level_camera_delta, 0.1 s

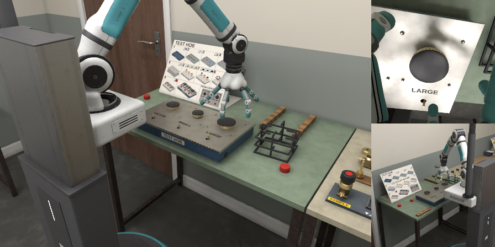R 168 501 1066, 0 100 0, 8 0 -100, 146, tips 0 -81 147, 111 -36 130, 48 65 147, -48 66 147, -111 -36 131. Base. Camera 632, -1 47 88, 100 3 0

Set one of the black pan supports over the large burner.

R544497470499510499501t500499500i501499499m501501501r499501501l499500499 B500500500
